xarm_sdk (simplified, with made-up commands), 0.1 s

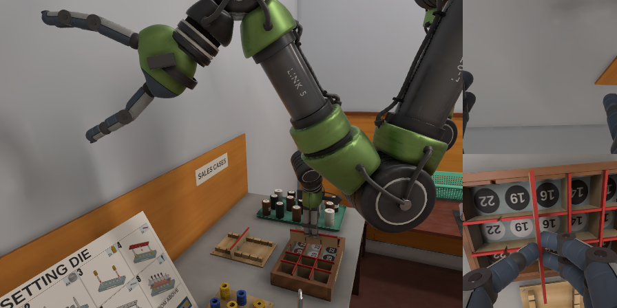R 370 -93 103, -4 9 -100, 1 100 9, 0, tips 0 -8 144, 12 7 146, -12 7 146. L 559 469 600, 88 46 -13, -11 -6 -99, 126, tips 0 75 145, 12 -74 147, -12 -74 147. Base. Camera 201 748 604, 44 -86 -28, -90 -44 -6
right.set_servo_cartesian([369.5, -93.1, 103.5, 174.8, -2.1, 179.4])
right.set_gripper_position(0)
right.move_thumb(0.0, -7.6, 144.4)
right.move_index(11.5, 7.0, 146.1)
right.move_middle(-11.5, 7.0, 146.0)
left.set_servo_cartesian([559.0, 468.8, 600.5, -97.4, 0.0, -62.3])
left.set_gripper_position(850)
left.move_thumb(0.0, 75.2, 145.4)
left.move_index(11.5, -74.1, 146.5)
left.move_middle(-11.5, -74.1, 146.5)
base.move(0.0, 0.0, 0.0)

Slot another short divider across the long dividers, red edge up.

right.set_servo_cartesian([370.2, -92.5, 100.6, 174.5, -2.1, 179.4])
right.move_thumb(0.0, 6.5, 137.5)
right.move_index(11.5, -4.1, 140.8)
right.move_middle(-11.5, -4.1, 140.7)
left.set_servo_cartesian([559.1, 469.0, 600.5, -97.4, 0.0, -62.3])
base.move(0.2, 0.2, 0.0)
